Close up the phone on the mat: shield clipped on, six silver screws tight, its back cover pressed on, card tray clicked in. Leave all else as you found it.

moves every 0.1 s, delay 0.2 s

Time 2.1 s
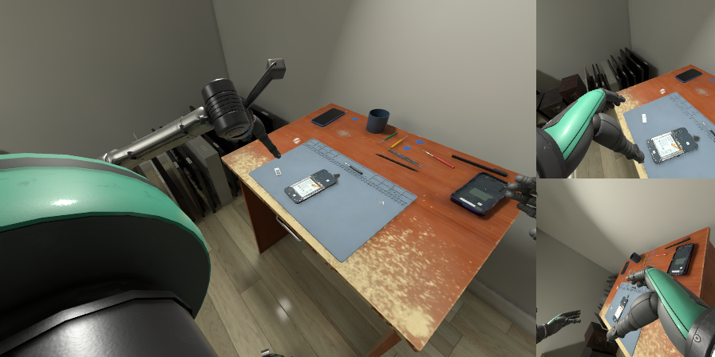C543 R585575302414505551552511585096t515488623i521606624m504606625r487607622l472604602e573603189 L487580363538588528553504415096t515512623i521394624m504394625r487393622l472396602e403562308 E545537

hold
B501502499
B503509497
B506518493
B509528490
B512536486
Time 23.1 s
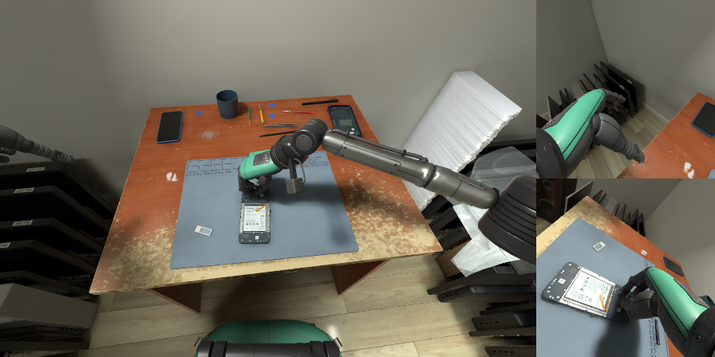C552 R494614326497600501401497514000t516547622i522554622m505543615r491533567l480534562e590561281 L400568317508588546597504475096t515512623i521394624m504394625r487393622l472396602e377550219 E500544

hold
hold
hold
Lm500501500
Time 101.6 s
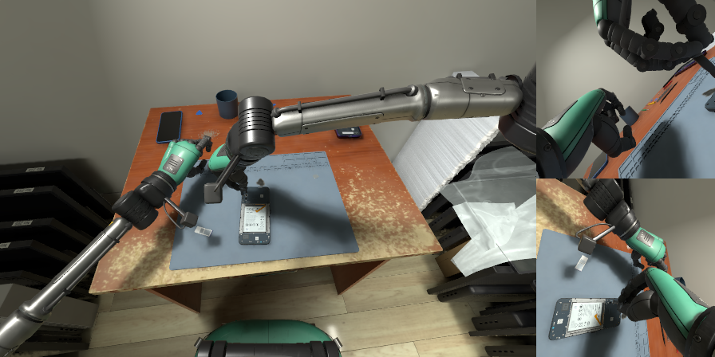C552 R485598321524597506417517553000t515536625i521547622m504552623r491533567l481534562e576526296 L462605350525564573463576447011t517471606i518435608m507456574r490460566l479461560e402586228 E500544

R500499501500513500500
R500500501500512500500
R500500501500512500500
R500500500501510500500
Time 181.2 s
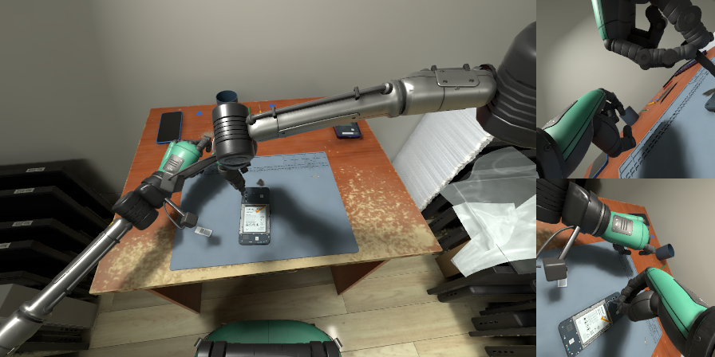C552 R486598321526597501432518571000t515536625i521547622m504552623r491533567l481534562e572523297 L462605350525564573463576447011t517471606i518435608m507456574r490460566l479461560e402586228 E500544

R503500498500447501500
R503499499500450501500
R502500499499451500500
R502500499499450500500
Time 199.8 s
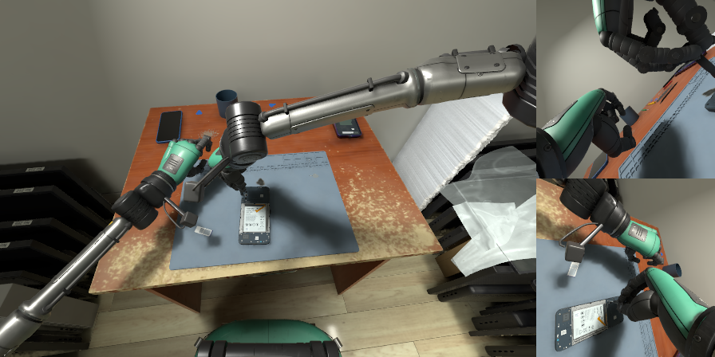C553 R485598321525597501433517572000t515536625i521547622m504552623r491533567l481534562e570518297 L462605350525564573463576447011t517471606i518435608m507456574r490460566l479461560e402585228 E500544

R500500501500512500500
R500500501500507500500
hold
R500500500
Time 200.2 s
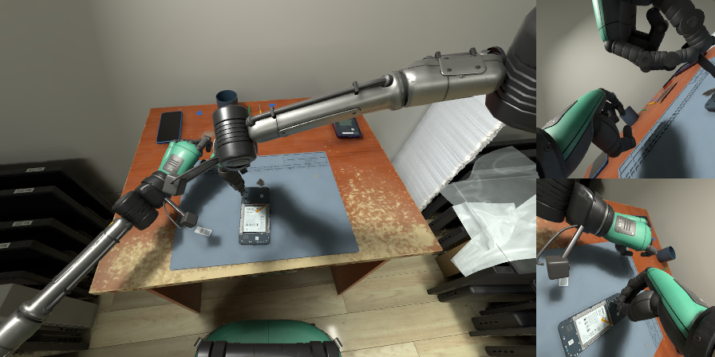C552 R485599321525597496446517583000t515536625i521547622m504552623r491533567l481534562e567519297 L462605350525564573463576447011t517471606i518435608m507456574r490460566l479461560e402586228 E500544

hold
hold
R500500500500504500500e496497500
R500500500500510500500
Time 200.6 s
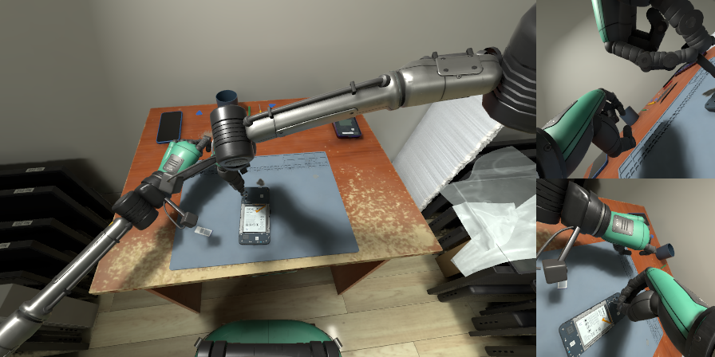C552 R485599321525597496447517583000t515536625i521547622m504552623r491533567l481534562e567519297 L462605350525564573463576447011t517471606i518435608m507456574r490460566l479461560e402586228 E500544

R500500501500515500500
R500501501500518500500
R500500501500519500500
R500500501500520500500
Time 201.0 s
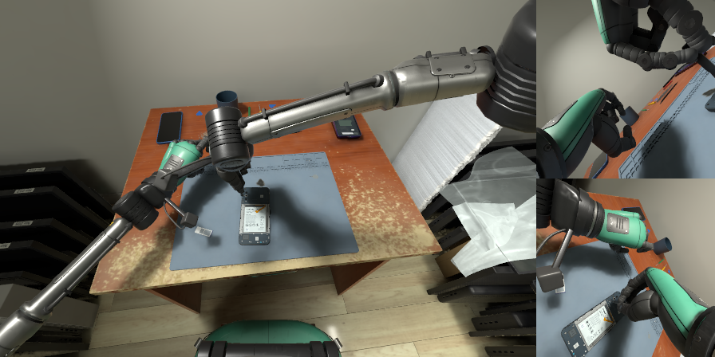C552 R485599322524597492459517590000t515536625i521547622m504552623r491533567l481534562e564519298 L462605350525564573463576447011t517471606i518435608m507456574r490460566l479461560e402586228 E500544

R500500501500520500500e488501501
R501500501500520500500
R501500502500520500500
R501500502499519500500
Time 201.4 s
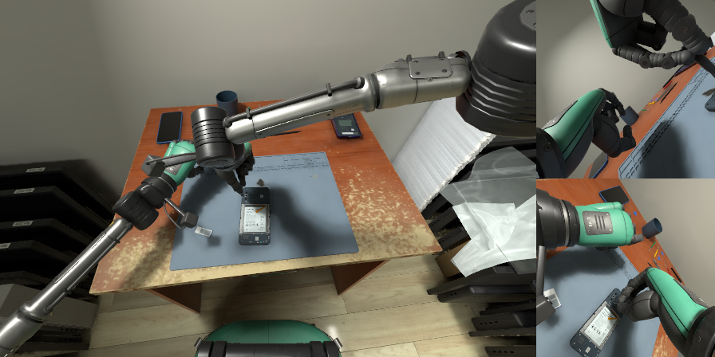C552 R485599322521597486486517598000t515536625i521547622m504552623r491533567l481534562e559520298 L462606350525564573463576447011t517471606i518435608m507456574r490460566l479461560e402586228 E500544

R501500501499519500500
R501500501500520500500
R500500501500520500500e488502500
R501500501500520500500
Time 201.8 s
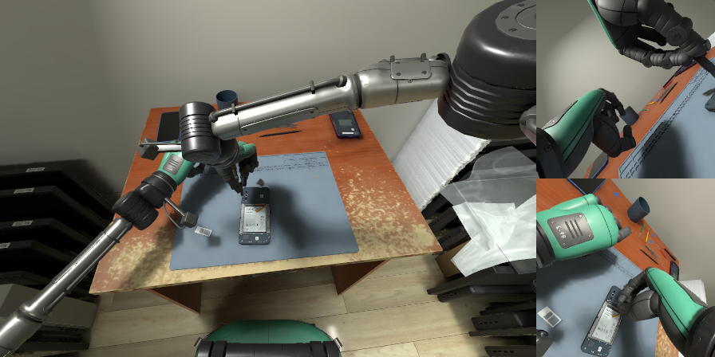C552 R485599322516597480513518598000t515536625i521547622m504552623r491533567l481534562e555522298 L462605350525564573463576447011t517471606i518435608m507456574r490460566l479461560e402586228 E500544

R501500501500519499500
R501500501500519499500
R501500501500520500500
R502500501500520500500
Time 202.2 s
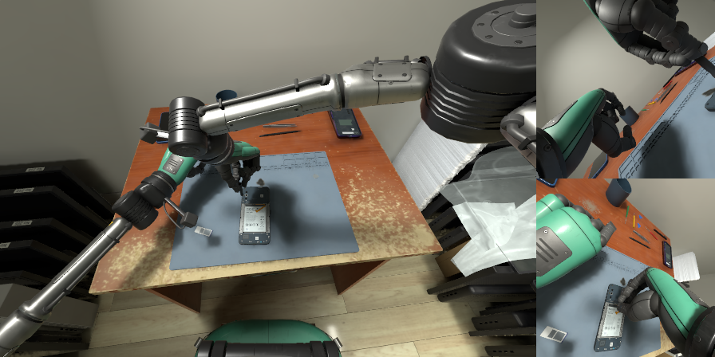C552 R485598323510597477539517590000t515536625i521547622m504552623r491533567l481534562e551523298 L462605350525564573463576447011t517471606i518435608m507456574r490460566l479461560e402586228 E500544

R502500500500520500500
R501500500500519500500
R501500500500519500500
R502500501500520500500e495514499
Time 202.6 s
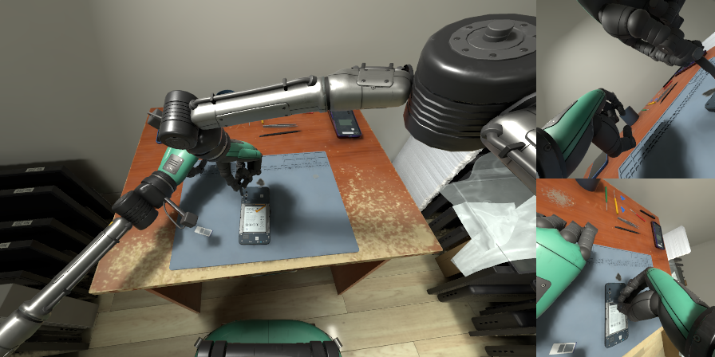C552 R486598323503597475563517576000t515536625i521547622m504552623r491533567l481534562e548526298 L462605350525564573463576447011t517471606i518435608m507456574r490460566l479461560e402586228 E500544

R502500500500520500500e497520499
R502501500500520500500e497521498
R502501500499519500500
R501500500500519500500
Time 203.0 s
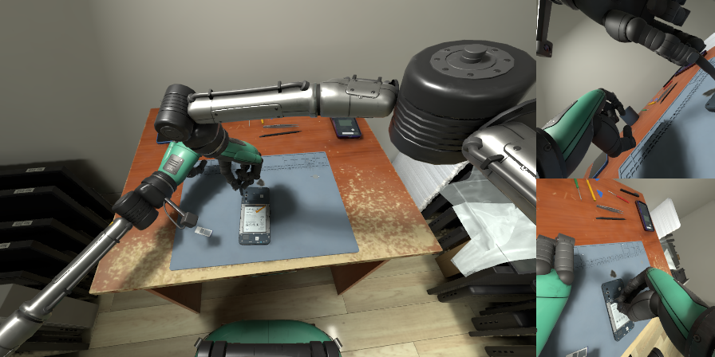C552 R486599323496597476581517556000t515536625i521547622m504552623r491533567l481534562e547533298 L462605350525564573463576447011t517471606i518435608m507456574r490460566l479461560e402586228 E500544

R501500500500517500500
R501500500500513500500
R501499500500507500500
hold
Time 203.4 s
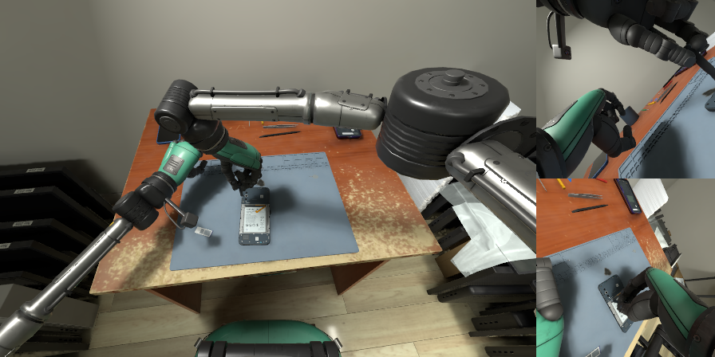C552 R486599323490597477592517534000t515536625i521547622m504552623r491533567l481534562e546536297 L462606350525564573463576447011t517471606i518435608m507456574r490460566l479461560e402586228 E500544

hold
R500500500
hold
hold
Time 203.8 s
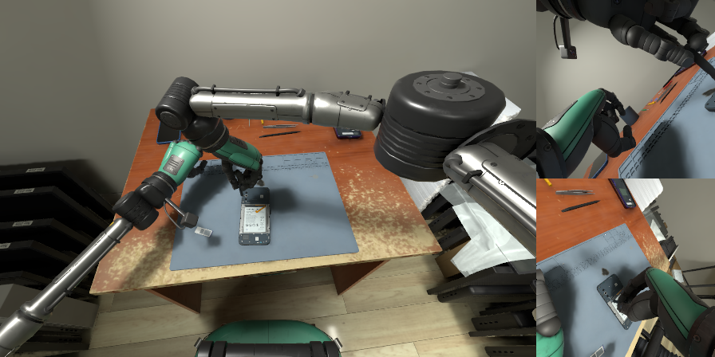C552 R486599323489597478594517531000t515536625i521547622m504552623r491533567l481534562e545536297 L462606350525564573463576447011t517471606i518435608m507456574r490460566l479461560e402586228 E500544

hold
R500498499500501500500
R501497498
R500497499500498500500
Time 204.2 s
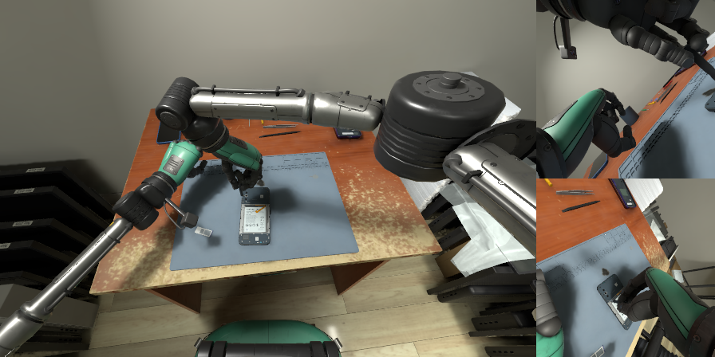C552 R486599323489597478594517531000t515536625i521547622m504552623r491533567l481534562e545536297 L462606350525564573463576447011t517471606i518435608m507456574r490460566l479461560e402586228 E500544

R500498500500492500500
R499498500500481500500
R498498500500469500500e507484503
R497499500500456500500e510476503
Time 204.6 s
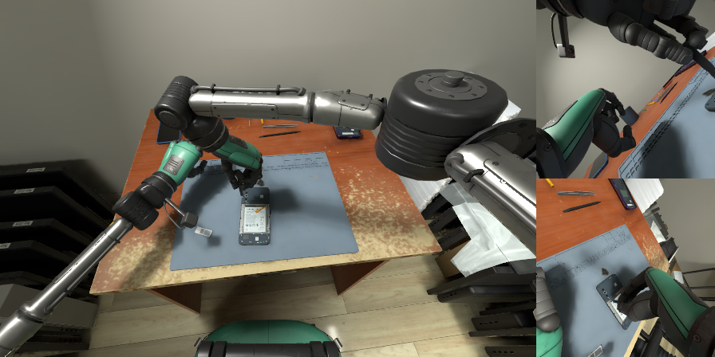C552 R486598323491597477591517537000t515536625i521547622m504552623r491533567l481534562e546535297 L462606350525564573463576447011t517471606i518435608m507456574r490460566l479461560e402586228 E500544

R497499499500447500500
R497499498500442500500
R497500497500441500500
R498500497501441500500
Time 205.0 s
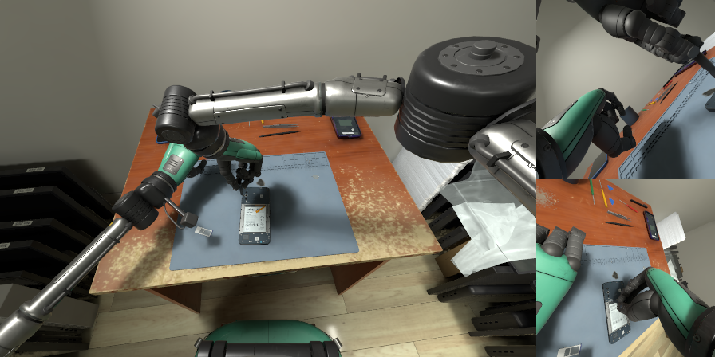C552 R486598323507597476552517583000t515536625i521547622m504552623r491533567l481534562e553527298 L462605350525564573463576447011t517471606i518435608m507456574r490460566l479461560e402586228 E500544

R498499496501441501500e535490499
R499500495500440501500e536491497
R500500496500440500500e535493495
R501499496500441500500e532496494
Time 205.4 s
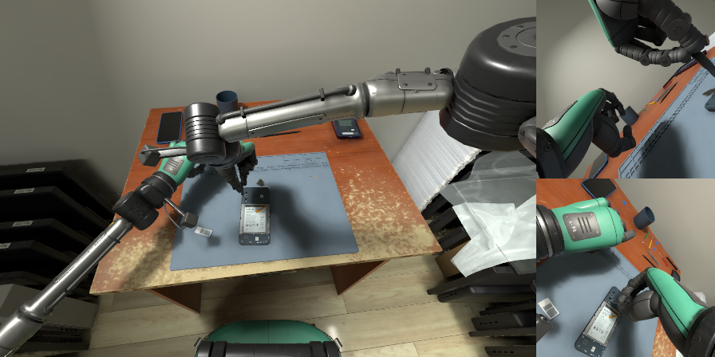C552 R485598322522597489474517595000t515536625i521547622m504552623r491533567l481534562e565524298 L462606350525564573463576447011t517471606i518435608m507456574r490460566l479461560e402586228 E500544

R502499496500442500500e530498493
R502500497500445501500e524501494
R502499499500448501500
R503500499499450500500
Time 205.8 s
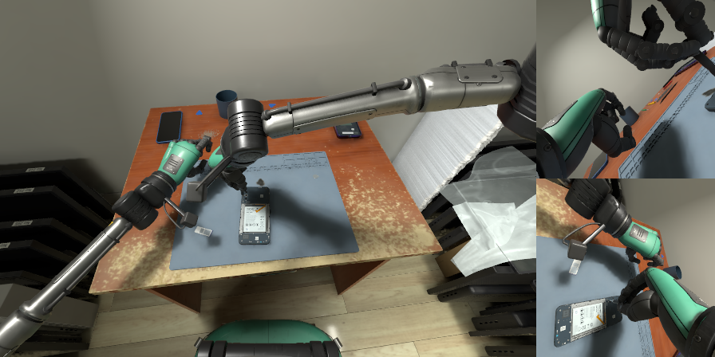C552 R486598320525596509413518546000t515536625i521547622m504552623r491533567l481534562e577522295 L462605350525564573463576447011t517471606i518435608m507456574r490460566l479461560e402586228 E500544

R503499500499450500500
R502500499499449500500
R503500500499446500500
R504500500500442500500
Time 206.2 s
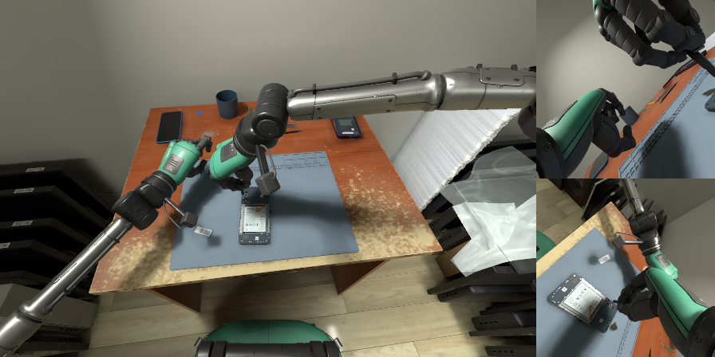C552 R486598320513597522404518479000t515536625i521547622m504552623r491533567l481534562e580527295 L462605350525564573463576447011t517471606i518435608m507456574r490460566l479461560e402586228 E500544

R504500501500440501500
R503500502500443500500
R502500502500451500500e470504506
R501500501500464500500
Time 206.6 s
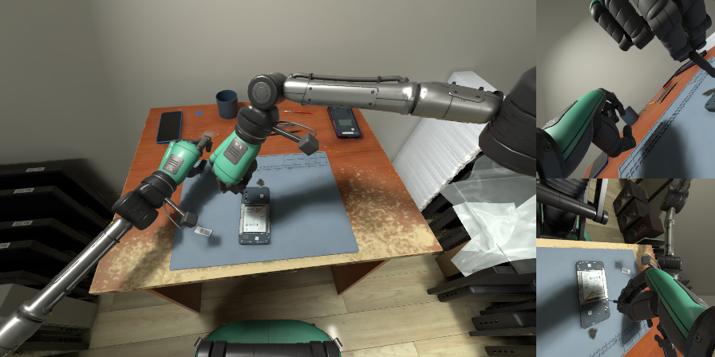C552 R487598321493597525447517417000t515536625i521547622m504552623r491533567l481534562e572535296 L462605350525564573463576447011t517471606i518435608m507456574r490460566l479461560e402586228 E500544

hold
R501501500500499499500
R501501500500508499500
R500501500500510499500
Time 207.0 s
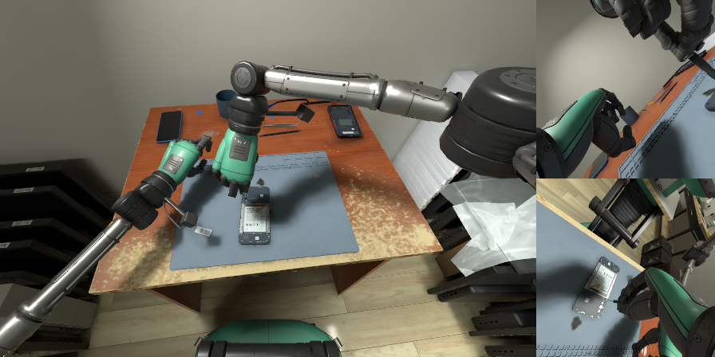C553 R487597321484597519485517403000t515536625i521547622m504552623r491533567l481534562e567535297 L462605350525564573463576447011t517471606i518435608m507456574r490460566l479461560e402586228 E500544

R499501500501509500500
R499501499501507500500
R500500499500504500500
hold
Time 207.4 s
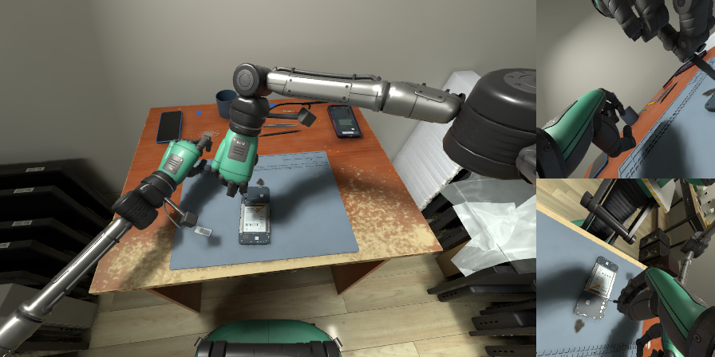C553 R487598321487597522473518405000t515536625i521547622m504552623r491533567l481534562e568535297 L462605350525564573463576447011t517471606i518435608m507456574r490460566l479461560e402586228 E500544

hold
R500501500
R500501500500501500500
R500501499500505500500
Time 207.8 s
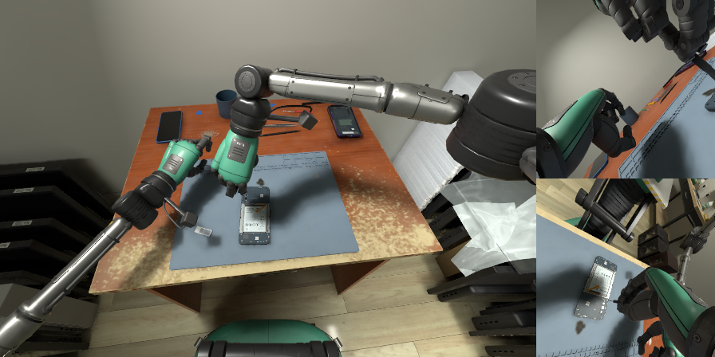C553 R487598321488597522471517406000t515536625i521547622m504552623r491533567l481534562e569536297 L462605350525564573463576447011t517471606i518435608m507456574r490460566l479461560e402586228 E500544

R500501499500510500500e507497499
R500501499500515500500
R500500499500519500500
R499500498500521500500
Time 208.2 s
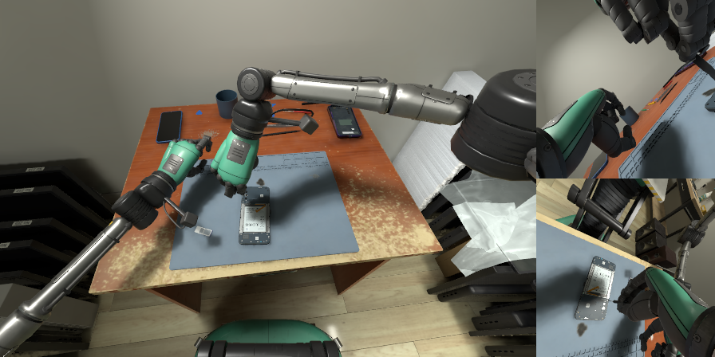C553 R487599321491597523460518410000t515536625i521547622m504551623r491533567l481534562e571535297 L462605350525564573463576447011t517471606i518435608m507456574r490460566l479461560e402586228 E500544

R499500499500522500500
R498500499500522500500
R498500499500522500500e509493498
R498500499500521500500
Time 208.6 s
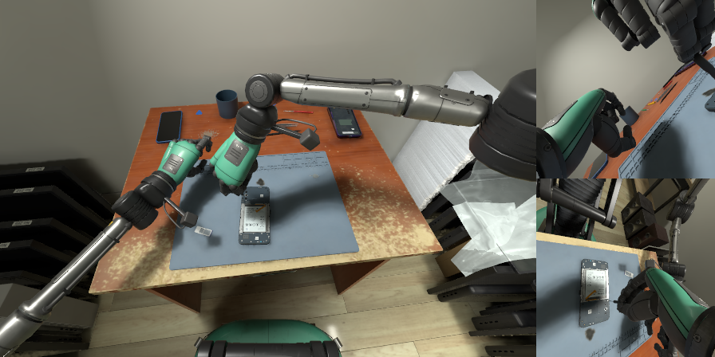C553 R487599320498597525435518426000t515536625i521547622m504551623r491533567l481534562e576534296 L462605350525564573463576447011t517471606i518435608m507456574r490460566l479461560e402586228 E500544

R499500500500521501500
R499500500500518501500
R499500500500514500500
R499500500500508500500
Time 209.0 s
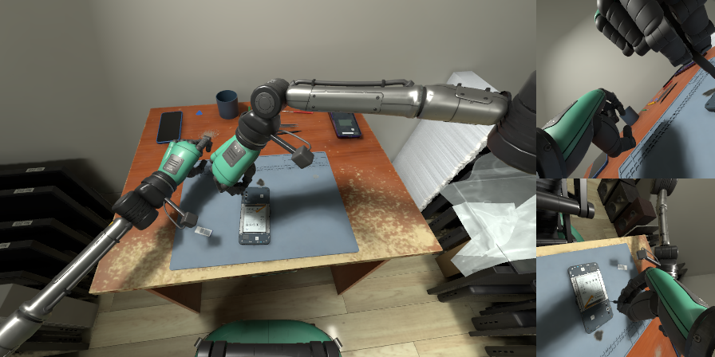C552 R487599320505597525416517448000t515536625i521547622m504552623r491533567l481534562e579532295 L462605350525564573463576447011t517471606i518435608m507456574r490460566l479461560e402586228 E500544

hold
hold
R500500499
hold
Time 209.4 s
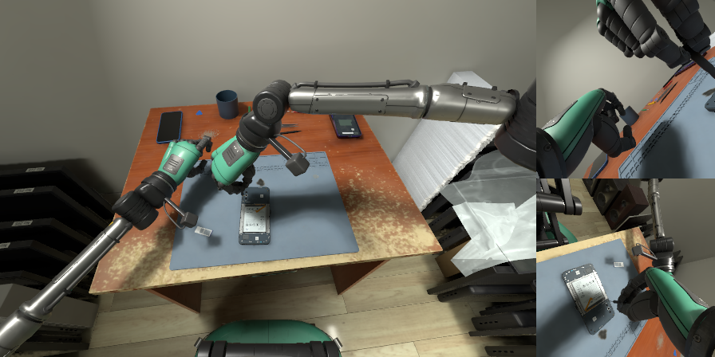C552 R486599320506597524413517454000t515536625i521547622m504552623r491533567l481534562e580531295 L462605350525564573463576447011t517471606i518435608m507456574r490460566l479461560e402586228 E500544

hold
R500498500
hold
R500498501500501500500
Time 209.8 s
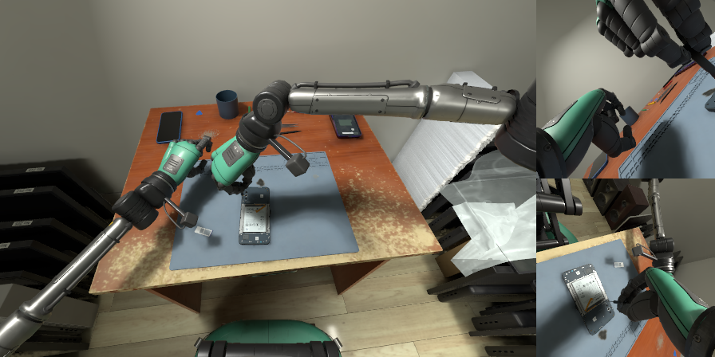C552 R486599320506597524413517454000t515536625i521547622m504552623r491533567l481534562e580531295 L462605350525564573463576447011t517471606i518435608m507456574r490460566l479461560e402586228 E500544

R500499501500503500500
R500500501500504500500
R500500500500504500500
R500500500
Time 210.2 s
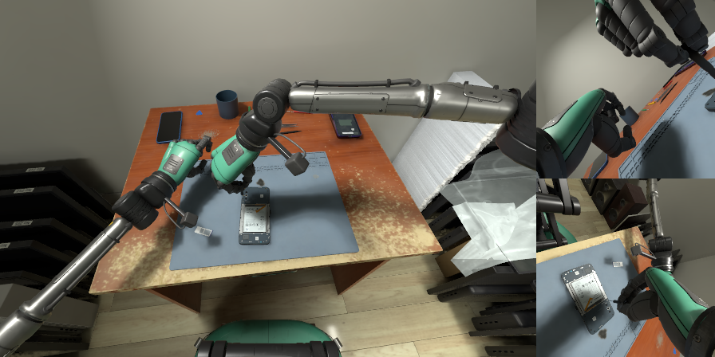C552 R486598320507597524411517457000t515536625i521547622m504552623r491533567l481534562e580531295 L462605350525564573463576447011t517471606i518435608m507456574r490460566l479461560e402586228 E500544

hold
hold
R500500500
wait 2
R500501500
R500501500500501500500
R500501499500505500500e500495500
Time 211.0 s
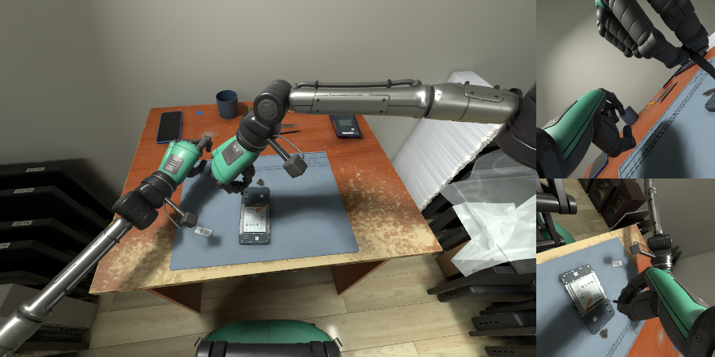C552 R486598320508597524411517459000t515536625i521547622m504552623r491533567l481534562e580531295 L462605350525564573463576447011t517471606i518435608m507456574r490460566l479461560e402586228 E500544

R500500499500510500500e501492500
R499500499500516500500
R499501499500520500500
R499500500500521500500
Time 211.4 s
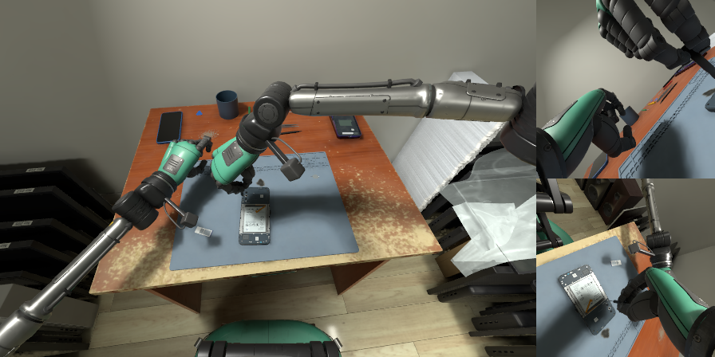C552 R486599320510597523407517467000t515536625i521547622m504552623r491533567l481534562e580529295 L462605350525564573463576447011t517471606i518435608m507456574r490460566l479461560e402586228 E500544

R499500500500521500500
R498500501500522500500
R498500501500522500500
R498500500500522500500e496492501
